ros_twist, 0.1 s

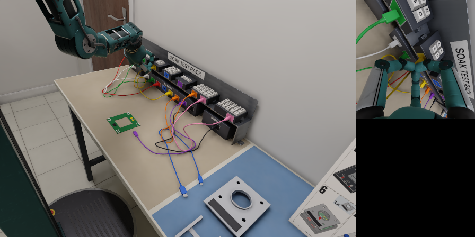R 531 212 107, 67 1 -74, 38 -86 34, 1, tips 0 -9 136, 5 3 135, -9 5 137. Base. Camera -30 -603 554, 56 57 -60, 76 -64 9

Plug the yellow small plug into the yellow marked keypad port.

twist: {linear: {x: -0.033, y: 0.000, z: -0.005}, angular: {x: 0.03, y: 0.03, z: 0.00}}
gripper: {position: 0.000}
thumb: {thumb_x: 0.000, thumb_y: 0.000, thumb_z: 0.000}
index: {index_x: 0.000, index_y: 0.000, index_z: 0.000}
middle: {middle_x: 0.000, middle_y: 0.000, middle_z: 0.000}
cmd_vel: {linear: {x: 0.004, y: 0.000}, angular: {z: -0.01}}
